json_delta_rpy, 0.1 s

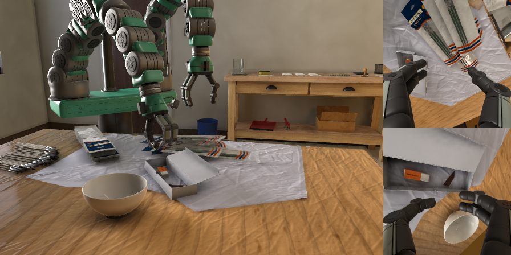R 790 -133 808, 32 3 -95, 94 10 33, 40, tips 0 -29 130, 12 28 131, -12 28 131. L 653 89 901, 2 -1 -100, 1 100 0, 80, tips 0 50 146, 12 -48 146, -12 -48 147. Camera 1559 -514 1080, -82 51 -24, 53 85 -1

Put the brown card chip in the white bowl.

{"right": {"position": {"x": -1.7, "y": 2.2, "z": -1.3}, "rotation": {"roll": 0.1, "pitch": 4.3, "yaw": -3.2}}, "left": {"position": {"x": -0.4, "y": 3.0, "z": 2.2}}}
